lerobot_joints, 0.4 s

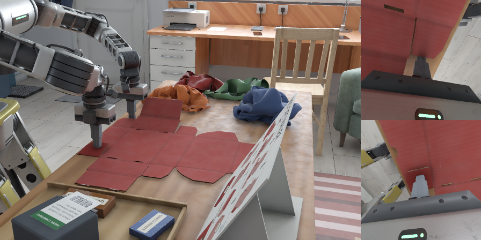R joints 75 20 -107 112 68 -76 23, 307 -28 24, 0 0 -100, 96 -27 0, 0. L joints 62 55 -90 111 65 -76 -46, 377 234 14, 1 3 -100, -96 26 0, 0. Torso joints 417. Base. Camera 579 -1168 534, -2 93 -35, 100 2 1
{"right_j1.pos": 75.1, "right_j2.pos": 19.8, "right_j3.pos": -107.1, "right_j4.pos": 112.5, "right_j5.pos": 68.1, "right_j6.pos": -75.8, "right_j7.pos": 23.1, "right_grip.pos": 0, "left_j1.pos": 62.3, "left_j2.pos": 54.9, "left_j3.pos": -89.7, "left_j4.pos": 110.7, "left_j5.pos": 65.1, "left_j6.pos": -76.4, "left_j7.pos": -46.0, "left_grip.pos": 0, "t1.pos": 417.0, "forward.pos": 0.0, "left.pos": 0.0, "turn_left.pos": 0.0}

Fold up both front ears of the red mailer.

{"right_j1.pos": 74.6, "right_j2.pos": 19.5, "right_j3.pos": -107.4, "right_j4.pos": 111.6, "right_j5.pos": 67.6, "right_j6.pos": -75.2, "right_j7.pos": 22.8, "right_grip.pos": 0, "left_j1.pos": 62.4, "left_j2.pos": 57.1, "left_j3.pos": -87.4, "left_j4.pos": 110.9, "left_j5.pos": 70.9, "left_j6.pos": -74.0, "left_j7.pos": -49.7, "left_grip.pos": 0, "t1.pos": 416.8, "forward.pos": 0.0, "left.pos": 0.0, "turn_left.pos": 0.0}
